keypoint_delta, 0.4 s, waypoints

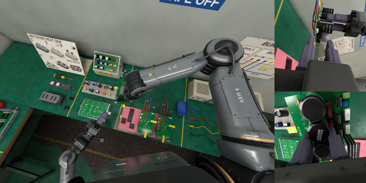R -79 585 196, -30 90 32, 93 35 -11, 33. L -210 612 47, 57 0 82, 41 -87 -28, 24. Base. Camera 818, 0 95 31, 100 0 0

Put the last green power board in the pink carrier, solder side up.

R499496493518505500440486484 L511500517500499500501499500 B500500500
